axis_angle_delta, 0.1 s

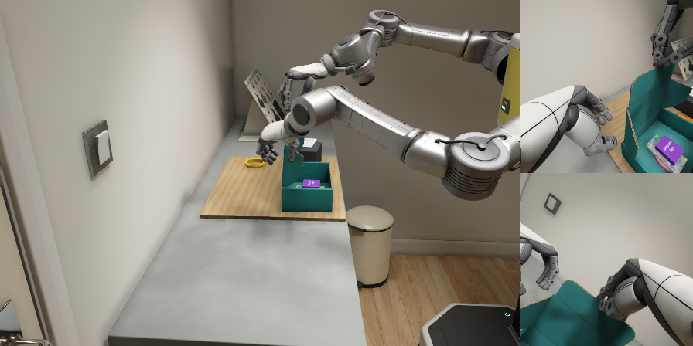R 757 31 1150, 38 5 -92, 91 13 38, 0, tips 18 44 133, 26 54 135, 6 53 134, -11 53 132. L 769 177 1051, -9 -47 -88, -94 34 -8, 29, tips 15 -28 134, 24 -73 135, 7 -73 135, -11 -74 131. Base. Camera 696 1272 1449, 11 -92 -38, -99 -11 -3

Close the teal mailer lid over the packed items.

right position: -1.5 -0.1 -1.4; rotation: 0.04 1.00 -0.01 0.7; thumb: 0.0 0.6 -0.1; index: -0.2 -0.6 -0.2; middle: 0.0 -0.3 0.0; ring: 0.0 -0.1 0.0
left position: 0.1 0.0 -0.1; rotation: 0.38 0.92 0.07 0.1; gripper: 2.9; thumb: 0.0 0.0 0.0; index: 0.0 0.0 0.0; middle: 0.0 0.0 0.0; ring: 0.0 0.0 0.0
base: 0.0 0.0 0.0
